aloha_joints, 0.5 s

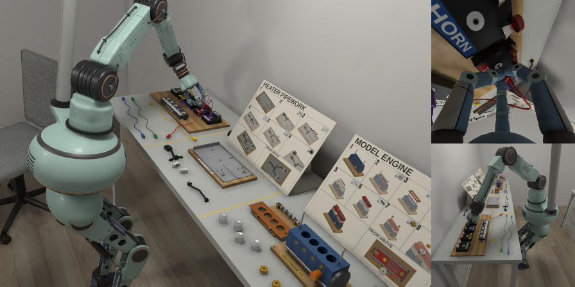R joints -36 44 93 -59 55 129, 506 197 58, 37 -52 -77, 51 -58 63, 3, tips 0 -5 142, 10 3 146, -12 3 145. Torso joints 258. Base. Camera -364 -1293 807, 48 73 -48, 86 -50 9
[-0.632, 0.765, 1.615, -1.023, 0.962, 2.253, 0.02, 0.000, -0.005, 0.142, 0.010, 0.003, 0.146, -0.012, 0.003, 0.145, 0.258, 0.000, 0.000, 0.000]

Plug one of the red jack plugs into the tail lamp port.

[-0.630, 0.777, 1.614, -1.029, 0.955, 2.262, 0.00, 0.000, 0.001, 0.140, -0.007, -0.004, 0.136, 0.005, -0.003, 0.136, 0.258, 0.000, 0.000, 0.000]
